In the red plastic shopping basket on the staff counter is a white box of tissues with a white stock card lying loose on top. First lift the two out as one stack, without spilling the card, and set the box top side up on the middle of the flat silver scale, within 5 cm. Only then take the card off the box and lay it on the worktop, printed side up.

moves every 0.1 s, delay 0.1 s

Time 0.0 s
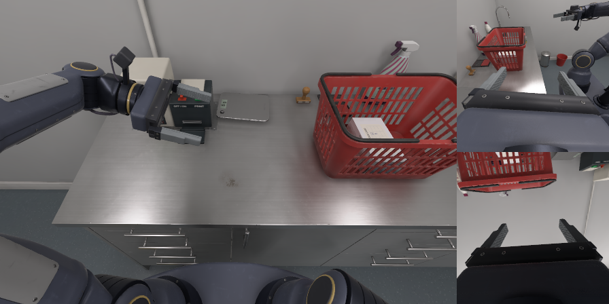C552 R610572285491513599400499491110e543549202 L491578336596527490488508401110e425535269

hold
R501500506499499495500
R503501515497497487500
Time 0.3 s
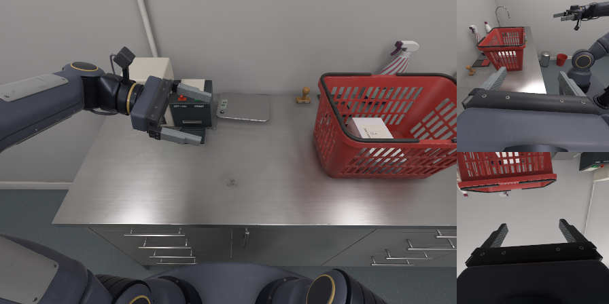C552 R610572286490513599401502490110e544549202 L491578336596527490488508401110e425535269

R505503527494494478500
R508505539492492469500
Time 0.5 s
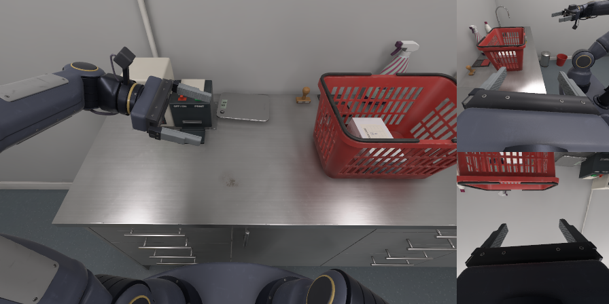C552 R611572291489519598402516486110e547548203 L491578336596527490488508401110e425535270

R510505545491491464500
R510505546491491462500
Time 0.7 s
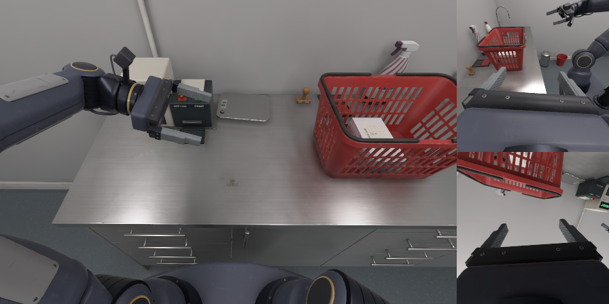C552 R613573301488529595411540477110e554546206 L491578336596527490488508401110e425535269

R510505545491489462500
R509506544491486464500
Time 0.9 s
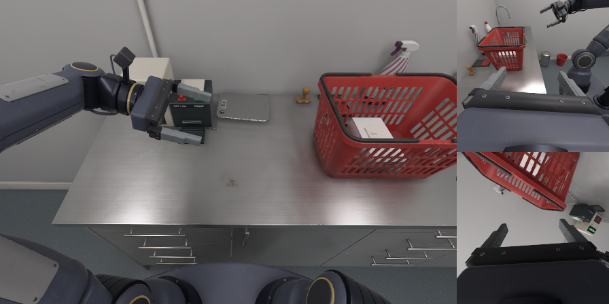C552 R616575311490538592428561467110e559543210 L491578336596527490488508401110e425535269

R509507545491484465500
R510507545491482466500
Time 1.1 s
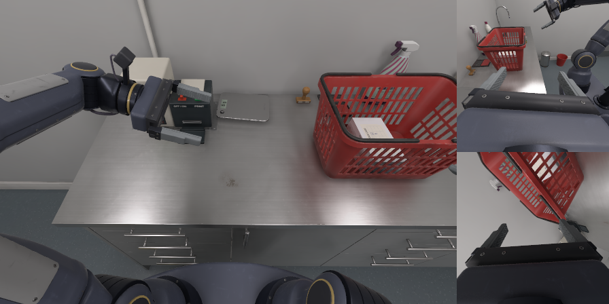C552 R618576321490547588451574455110e566540217 L491578336596527490488508401110e425535269

R510507545491481467500
R510508544490482467500
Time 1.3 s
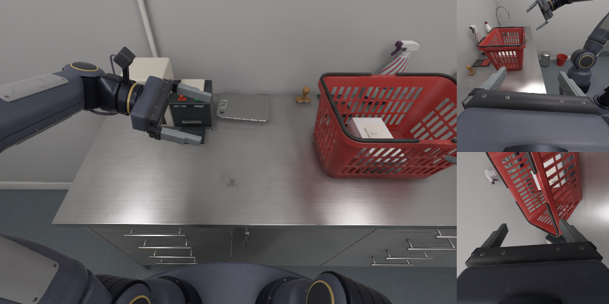C552 R620578330491556582478579444110e572538225 L491578336596527490488508401110e425535269

R510508544490480468500
R509508543490476471500
